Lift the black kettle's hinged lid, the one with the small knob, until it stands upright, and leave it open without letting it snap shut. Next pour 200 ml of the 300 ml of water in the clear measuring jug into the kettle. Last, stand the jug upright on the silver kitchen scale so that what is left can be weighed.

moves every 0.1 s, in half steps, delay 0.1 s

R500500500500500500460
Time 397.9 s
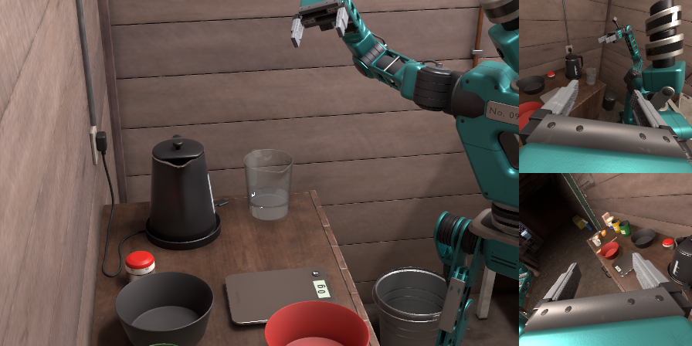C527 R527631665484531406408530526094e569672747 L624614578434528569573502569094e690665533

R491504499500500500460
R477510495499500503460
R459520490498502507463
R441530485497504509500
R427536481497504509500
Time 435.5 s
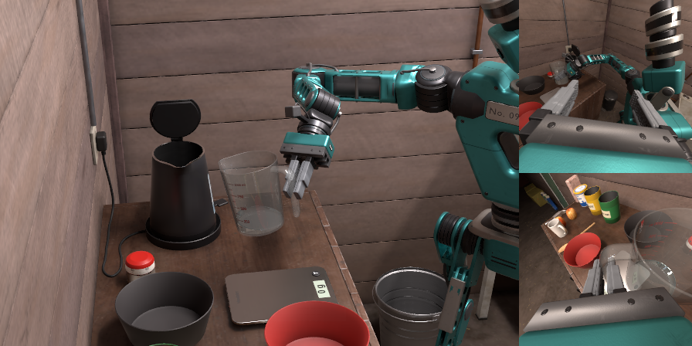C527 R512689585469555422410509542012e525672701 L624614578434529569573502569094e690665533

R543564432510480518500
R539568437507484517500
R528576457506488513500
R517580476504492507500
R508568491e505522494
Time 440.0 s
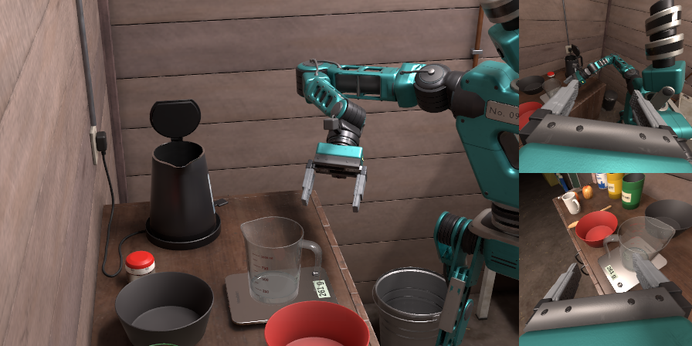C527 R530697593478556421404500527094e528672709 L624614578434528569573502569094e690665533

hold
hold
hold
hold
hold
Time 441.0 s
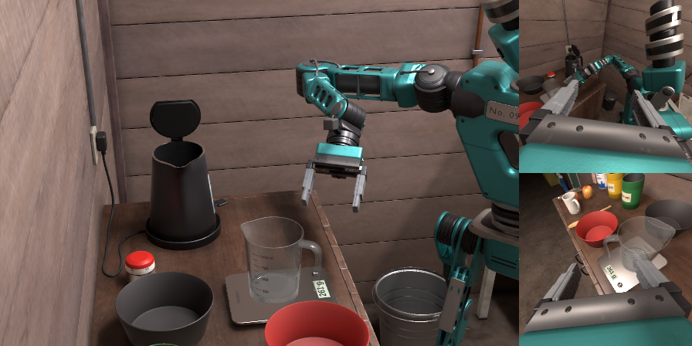C527 R530697593478556420404500527094e528672709 L624614578434528569573502569094e690665533

done
